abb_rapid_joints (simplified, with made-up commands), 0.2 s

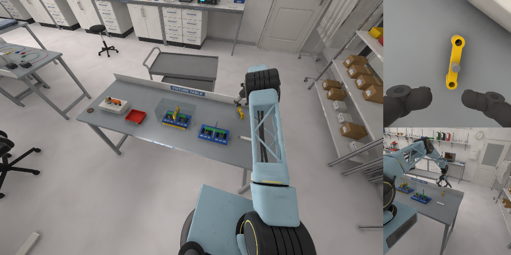R joints -16 67 -21 58 20 58 56, 937 85 132, 0 -3 -100, 50 -87 3, 34, tips 0 -30 158, 30 125 157, 0 28 160, -30 125 157. Torso joints 622. Base. Camera 10 226 964, 56 18 -81, 31 -95 0
MoveAbsJ [-15.5,67.3,-20.6,57.7,20.3,58.1,56.3], v10, fine, tool0;
g_MoveTo 34.2;
Set_thumb [0.0,-30.0,157.8];
Set_index [30.3,124.7,157.0];
Set_middle [0.0,27.5,160.1];
Set_ring [-30.3,124.7,157.0];
Set_torso [621.6];
Set_base [0.0,0.0,0.0];

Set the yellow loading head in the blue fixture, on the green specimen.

MoveAbsJ [-14.2,72.4,-21.1,52.6,21.2,57.8,60.1], v300, fine, tool0;
g_MoveTo 34.0;
Set_thumb [0.0,-29.4,157.9];
Set_index [30.3,124.6,157.1];
Set_middle [0.0,27.4,160.2];
Set_ring [-30.3,124.8,157.3];
